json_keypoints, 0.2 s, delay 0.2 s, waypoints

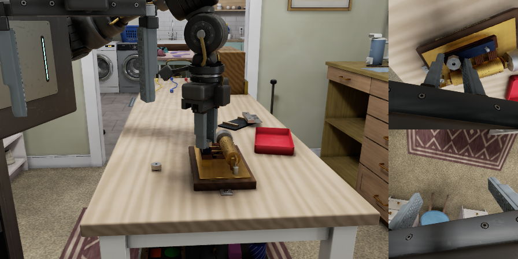R 500 -291 240, 0 0 -100, 71 71 0, 110. L 519 65 79, 0 0 -100, 23 97 0, 31. Camera 700 -572 307, -29 91 -30, 95 31 0
{"right": {"points": [500.4, -291.5, 359.7, 454.5, -337.2, 239.5, 546.3, -245.2, 239.8]}, "left": {"points": [518.9, 64.5, 199.0, 524.6, 89.6, 79.1, 513.2, 40.4, 78.9]}}

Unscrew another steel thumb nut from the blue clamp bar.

{"right": {"points": [500.3, -291.3, 359.8, 454.5, -337.0, 239.7, 546.3, -244.9, 240.0]}, "left": {"points": [519.1, 65.9, 201.0, 535.7, 85.2, 81.1, 502.8, 47.0, 81.0]}}
